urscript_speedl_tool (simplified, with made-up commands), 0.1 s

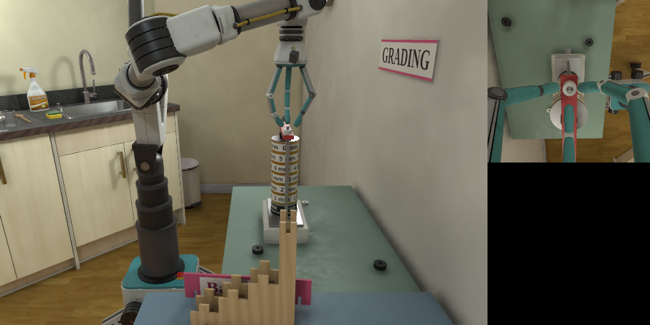R 115 211 939, -1 100 0, -85 -1 52, 31, tips 0 -22 200, 19 10 199, -19 11 200. Base. Camera 569, -1 33 95, 100 2 0

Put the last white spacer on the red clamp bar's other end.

speedl(in_tool([-0.148, -0.015, -0.011, 0.00, 0.00, 0.00]), a=5)
rq_move(210)
set_thumb([0.000, 0.000, 0.000])
set_index([0.000, 0.000, 0.000])
set_middle([0.000, 0.000, 0.000])
set_base([0.000, 0.000, 0.00])
